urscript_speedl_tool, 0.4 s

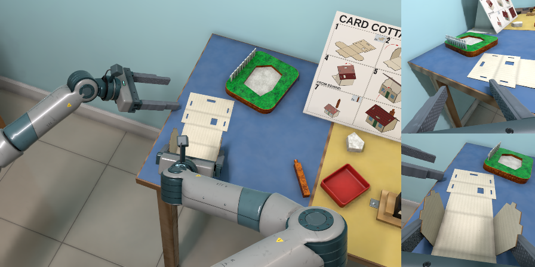R 17 1077 681, 17 63 76, 98 0 -22, 128. L -62 1072 876, 87 42 27, 30 0 -95, 86. Base. Camera 1094, 2 82 56, 100 -3 0

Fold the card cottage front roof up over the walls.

speedl(in_tool([0.000, 0.000, 0.000, 0.00, 0.00, 0.00]), a=5) # right
rq_move(0) # right
speedl(in_tool([-0.002, -0.001, 0.000, 0.00, 0.00, 0.00]), a=5) # left
rq_move(83) # left
set_base([0.000, 0.000, 0.000])
